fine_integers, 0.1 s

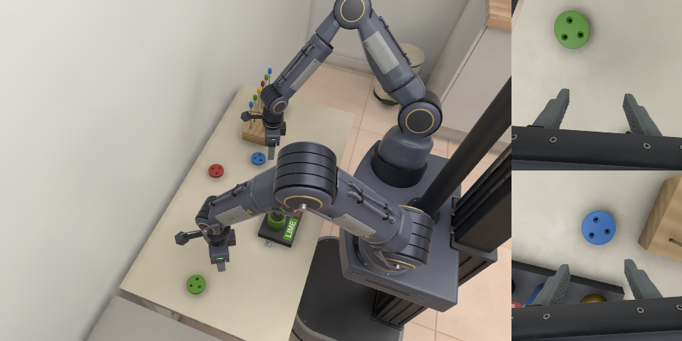R 466 -136 83, -1 0 -100, 36 -93 0, 70. L 467 291 93, 0 0 -100, 50 -87 0, 70. Base. Camera 252 635 1023, 19 -56 -80, -94 -35 2
46618,-13610,8299,30847,5784,-107,7033,46724,29054,9287,30326,8041,18,6965,0,0,0

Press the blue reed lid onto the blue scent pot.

49323,-13061,6525,30555,7262,66,7033,49406,33641,7398,29822,9748,3,6964,-18,-12,0
